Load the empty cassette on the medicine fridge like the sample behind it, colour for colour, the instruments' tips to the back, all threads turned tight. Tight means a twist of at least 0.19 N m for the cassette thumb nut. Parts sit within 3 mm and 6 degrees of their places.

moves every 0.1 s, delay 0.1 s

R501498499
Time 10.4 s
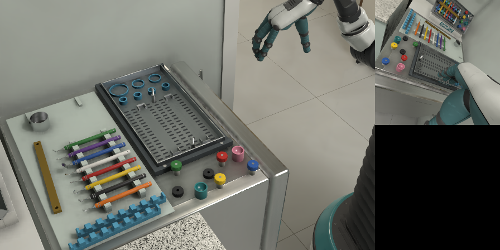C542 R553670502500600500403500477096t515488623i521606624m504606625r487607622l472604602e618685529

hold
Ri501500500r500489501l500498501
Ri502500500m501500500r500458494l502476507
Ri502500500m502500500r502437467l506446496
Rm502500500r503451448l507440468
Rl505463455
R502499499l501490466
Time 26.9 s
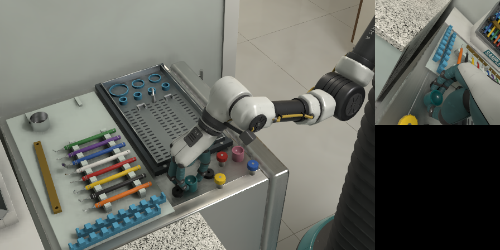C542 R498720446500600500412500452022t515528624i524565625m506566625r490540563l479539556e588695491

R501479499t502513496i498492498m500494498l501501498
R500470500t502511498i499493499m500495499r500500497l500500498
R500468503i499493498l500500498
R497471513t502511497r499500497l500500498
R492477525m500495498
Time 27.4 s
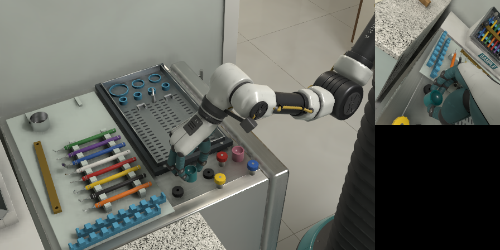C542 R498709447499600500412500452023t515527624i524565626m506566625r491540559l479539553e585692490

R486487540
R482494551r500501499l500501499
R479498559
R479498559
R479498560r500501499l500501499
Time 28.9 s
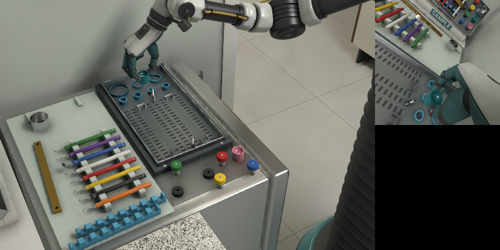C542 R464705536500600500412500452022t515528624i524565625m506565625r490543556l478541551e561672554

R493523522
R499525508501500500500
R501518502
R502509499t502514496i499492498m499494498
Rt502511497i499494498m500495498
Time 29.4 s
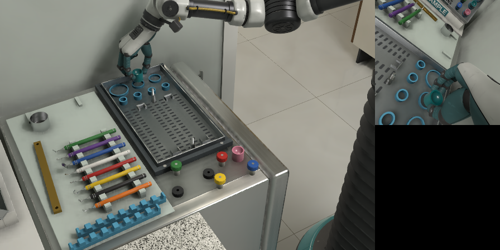C542 R460716545500600501412501452022t515528624i524565625m506565625r490543556l478541551e560671552

hold
hold
hold
hold
R503497499
hold
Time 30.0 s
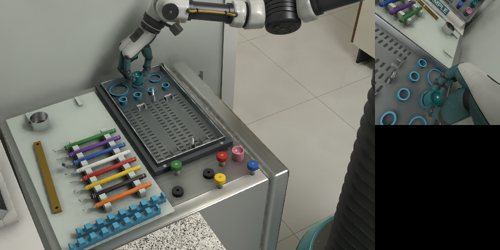C542 R460716544500600501412500452023t516527624i524565625m506565625r490543556l478541551e560672552

hold
hold
R500498500498500499500
R499498500497500499500
R500498499498500499500
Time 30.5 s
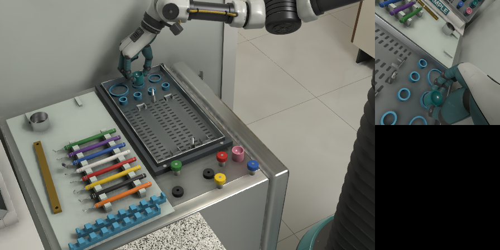C542 R460716544501600499412500452023t516527624i524565625m506565625r490543556l478541551e559670551

hold
hold
hold
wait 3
R503498501
hold
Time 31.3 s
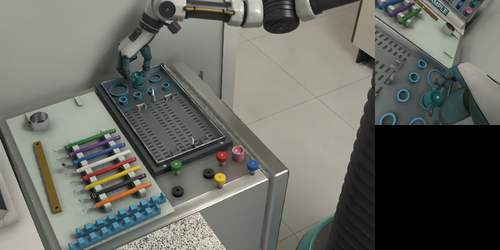C542 R460716544502600498412501452023t516527624i524565625m506565625r490543556l478541551e559670551

hold
R502497499t500512497i499494499m499496499
hold
R502498498
R502499498
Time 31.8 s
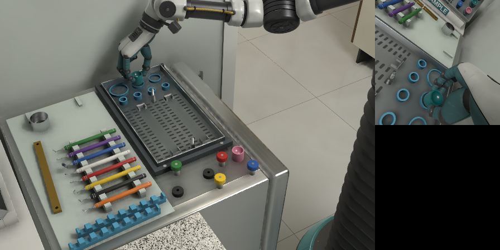C542 R460716544502600498412501452023t514528624i524565626m505566625r490543556l478541551e559670551

hold
hold
hold
R502500500
R502502500499499501500
R503503499
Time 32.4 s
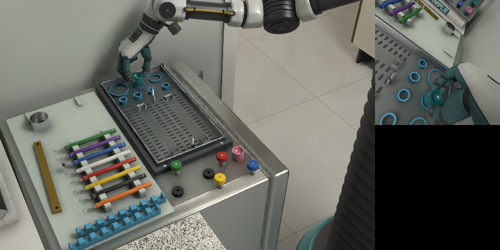C542 R460717544501600497413500451023t515528624i524565626m505566625r490543556l478541551e559670550

R503504500499500501500
Rt502513497i499492498m500494498
Rt502514496i499491497
Rt502516496i499490497m500493497
hold
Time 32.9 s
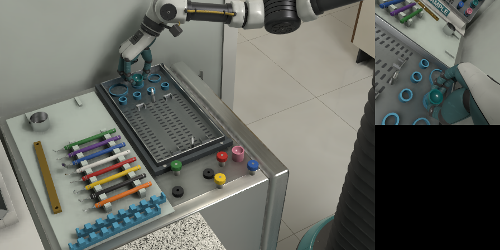C542 R460719544500600496413499451022t515528624i524565625m505565625r490543556l478541551e559671551

hold
Rt501512497i499493498m500495499
Rt500504499i499498499m500498499
Rt500499500i500501500m500501500
Rt500497500i500503500m500503500
Rt500497500i500503500m500503500
hold
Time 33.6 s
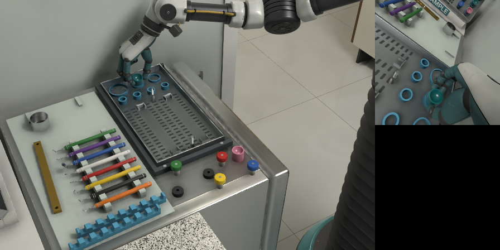C542 R460719544501600497413499451028t515525624i525568625m505568624r490543556l478541551e559671551

Rt500499500
Ri500502500r500498504l501498502
Rt500499500i499501500m501501501l500498505
Ri499501500r500498507l500499504
R502495500r500500504l500500506
R502488500m500501500r500500502
